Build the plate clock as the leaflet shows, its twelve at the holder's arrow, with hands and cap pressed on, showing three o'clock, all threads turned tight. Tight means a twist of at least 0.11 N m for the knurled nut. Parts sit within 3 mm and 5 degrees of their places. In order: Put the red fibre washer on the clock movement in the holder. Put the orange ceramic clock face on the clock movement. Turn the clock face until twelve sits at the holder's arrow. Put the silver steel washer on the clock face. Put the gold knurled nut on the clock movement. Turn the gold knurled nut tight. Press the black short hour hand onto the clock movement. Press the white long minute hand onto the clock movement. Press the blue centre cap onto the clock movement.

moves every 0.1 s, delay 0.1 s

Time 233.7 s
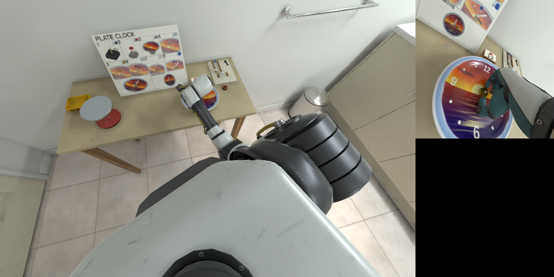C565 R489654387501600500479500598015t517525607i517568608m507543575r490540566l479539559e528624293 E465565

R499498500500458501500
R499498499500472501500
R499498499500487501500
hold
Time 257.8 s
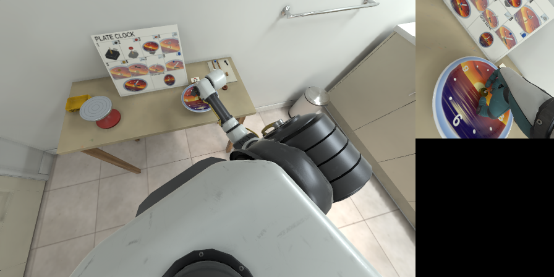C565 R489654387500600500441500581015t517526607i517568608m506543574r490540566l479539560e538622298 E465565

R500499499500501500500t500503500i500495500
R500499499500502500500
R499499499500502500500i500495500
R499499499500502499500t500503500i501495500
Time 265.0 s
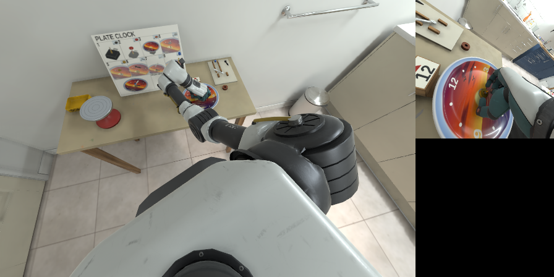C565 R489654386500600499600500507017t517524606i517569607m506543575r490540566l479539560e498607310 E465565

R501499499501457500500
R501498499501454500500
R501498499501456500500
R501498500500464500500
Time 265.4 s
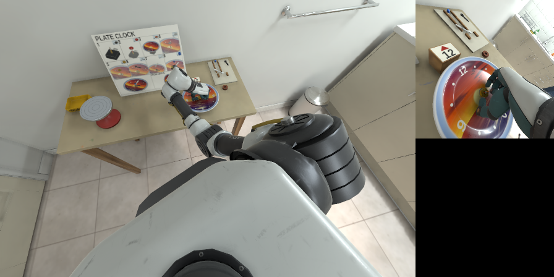C565 R489653386500600500581500559017t517524606i517569607m506543575r490540566l479539560e506617298 E465565

R501499500500472500500
R500498500500483500500
hold
hold
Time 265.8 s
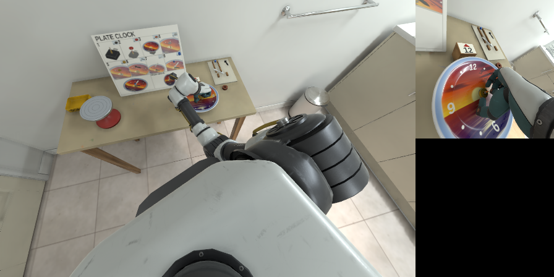C565 R490653387500600500556500583017t517524606i517569607m506543575r490540566l479539560e510620295 E465565

hold
hold
R499499498t500505500i501495500
R498499498
hold
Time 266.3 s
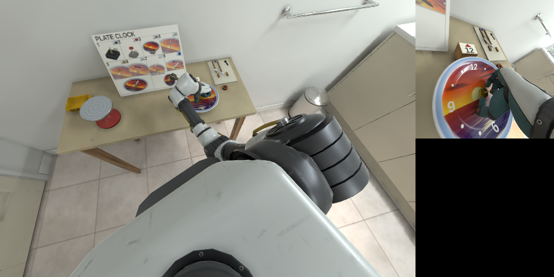C565 R489654386500600500556500583014t517526606i517567608m506543575r490540566l479539560e510620294 E465565

Ri500495500
Rt500502500i499500500
Rt500499499i500498499
R500498499500501500500t500505497i501493496m500500497r500500498l500500498
R500498499500502500500t501510495i502488494r500500497l501500497
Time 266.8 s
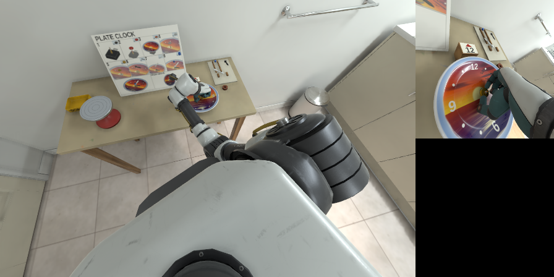C565 R489654386500600499556500583009t517529606i518563607m506543574r490540566l479539559e510620295 E465565

R500498499501503500500t501512495i502487493m500500497
R499498499501504500500i502487494m500500497r500500497l501501497
R500499499500506500500t501507498i502491497m500500497r500500497
R500499499500507500500t502508497i502490496m500500497l500500498
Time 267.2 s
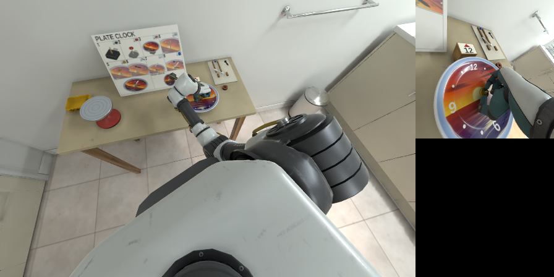C565 R489654387500600500561500579008t516530606i518563608m506544570r490540562l479540556e509620295 E465565

R500499498500508500500t502510496i502488494m500500497r500500497l500500498
R500499498500508499500t502511495i502487493m500500497l500500498
R499499499500508499500t503513494i503486492m500500497r500501497l500501498
R499499499500508500500i503485492m500500497l500501498
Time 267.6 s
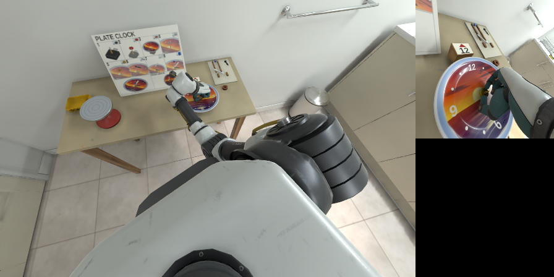C565 R489653386500600500569500573008t516530606i518563608m506544566r491540559l479540553e507618297 E465565

R500499499500507500500m500500497l500501498
R499499499500505500500m500501498r499501498
R499499499500503500500
hold
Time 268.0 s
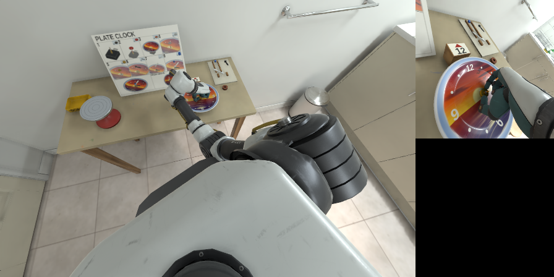C565 R489653386500600500574500567008t515530606i518563608m506544563r490542556l478541551e506617298 E465565

hold
Rm500501499r500502499l500501499
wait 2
R500499498500504500500
R500499498500507500500
R500499498500508499500t506513493
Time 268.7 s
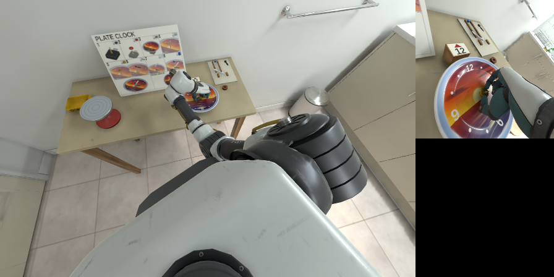C565 R489653386500600500576500565009t515530606i518563608m506545562r490543555l478542550e505617299 E465565

R499499499500508499500
R499499499500507500500
R499500499500506500500
hold
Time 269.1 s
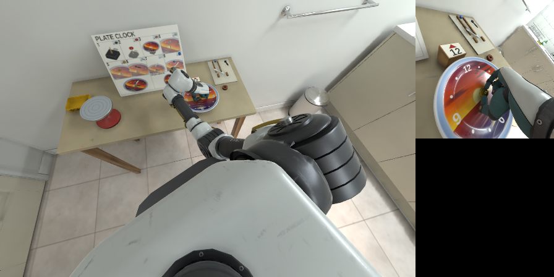C565 R489653386500600500582500558009t515530606i518563608m506545562r490543555l478542550e504615300 E465565

R500498499500500500500
hold
hold
hold
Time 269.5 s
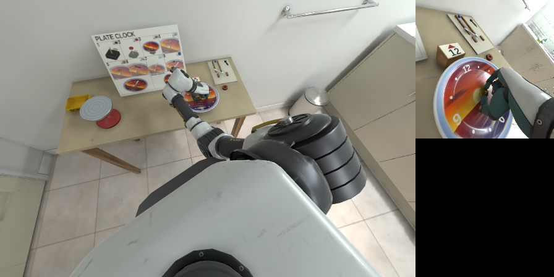C565 R489653386500600500582500558008t515530606i518563608m506545562r490543555l478542550e504616300 E465565

hold
Rt506513494i502486493
Rt503506497i501493497
Rt500499500i500501500
Rt500497500i500502500
R499499499t500495501i500505500
Rt499495500
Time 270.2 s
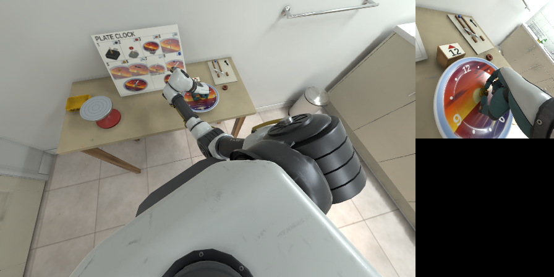C565 R489653386500600500582500557011t515529606i518564608m506545562r490543555l478542550e504616300 E465565

Rt500497500i499504500m500499503r500499502l500499501
Rt501499500m500498507r500496504l501498505
Rt502500500m500498507r500499505l500498504
Rm500499507r500497505l501498506
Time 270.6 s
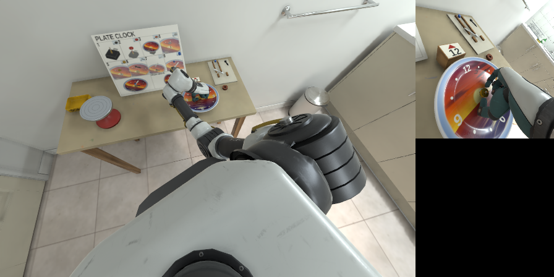C565 R489653386500600500582500557016t515525607i517569608m506544567r490541558l478540553e504615300 E465565

Rm500500505r500500506
R500490499m500500504l501499504
R500477499r500501503
R509469504502499499500r500500502
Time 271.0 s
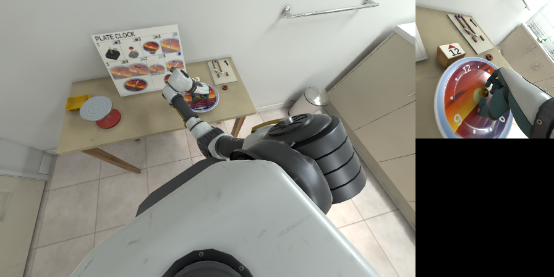C565 R489652386500600499582500557016t516525607i517569608m506543573r490540565l479539558e504615301 E465565

R524471511504497499500l500500501
R540479518506495498500
R548486522507494498500m500500501
R551490524508494497500
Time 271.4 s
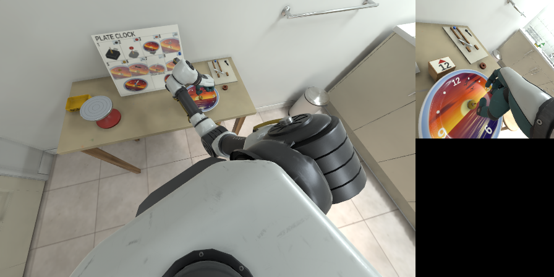C565 R500642392502600505579495561016t516525607i517569608m506543574r490540566l479539560e514617304 E465565

R552490525508494497500
R551490524508494497500
R551490524508494497500
R551490524509494497500
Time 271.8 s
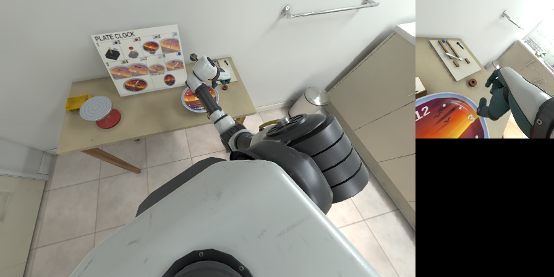C565 R520639402504599516573486566016t516525607i517569608m506543574r490540566l479539560e533618307 E465565

R551490525509494497500
R552491524508494497500
R552490524508494497500
R550491523508495497500
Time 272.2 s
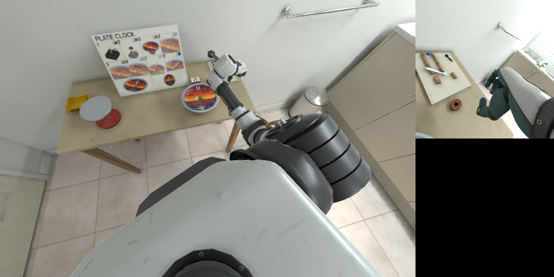C565 R541636413507596527567476570016t516525607i517569608m506543575r490540566l479539560e553613309 E465565

R547491523508495497500
R539492519507495498500
R530493514505496498500
R517495507503498499500
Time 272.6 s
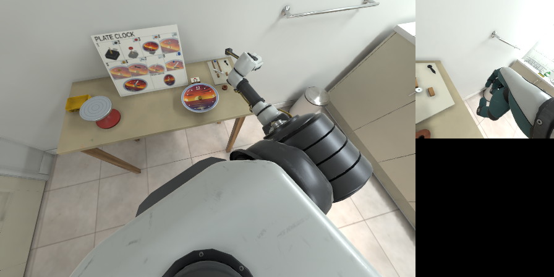C565 R558633422507593537561467572016t516525607i517569608m506543575r490540566l479539560e567606310 E465565

R507497503
hold
R499498499
hold
